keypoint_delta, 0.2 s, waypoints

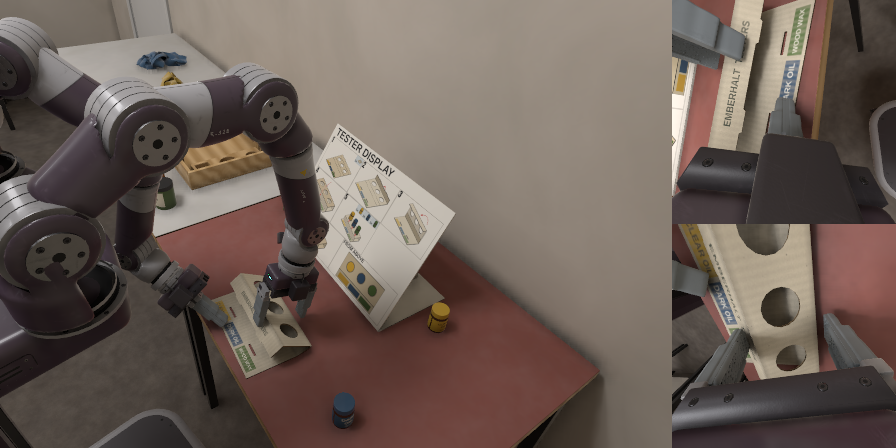R -78 742 622, -23 97 -13, 83 26 49, 88. L -203 767 624, 74 63 -21, -65 63 -42, 0. Base. Camera 1586, 3 63 78, 100 -5 0

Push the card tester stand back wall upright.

R498518499504502502496499497 L502507500493506499499501503 B500500500
